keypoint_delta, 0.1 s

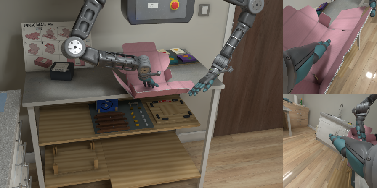R 391 839 1558, -1 95 -31, -85 -17 -49, 30, tips 55 104 74, 27 143 97, 5 153 102, -18 146 97. L 63 827 1532, -4 99 -16, -22 -16 -96, 30, tips 56 -104 74, 27 -143 96, 4 -156 100, -18 -145 97. Base. Camera 1732, 2 47 88, 100 -4 0

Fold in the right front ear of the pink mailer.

R495500509496499497504501501t501500500i500499500m499500500r500502499 L499506503502498505495497476t500500500i500501500m501512512r500500500 B500500500
